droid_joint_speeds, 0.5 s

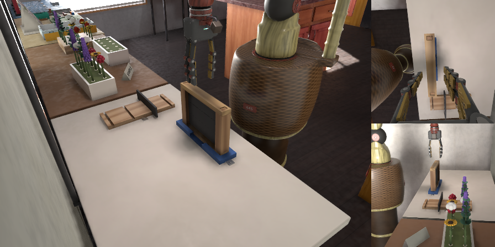R joints 8 2 17 121 1 38 99, 450 -52 265, 1 1 -100, 95 -30 1, 62. Torso joints 305. Base. Camera 1081 458 628, -60 -57 -56, -66 75 -4

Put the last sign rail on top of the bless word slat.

[0.01, -0.02, -0.07, -0.08, 0.00, 0.17, -0.01, 0.32, 0.000, 0.000, 0.000, 0.000]
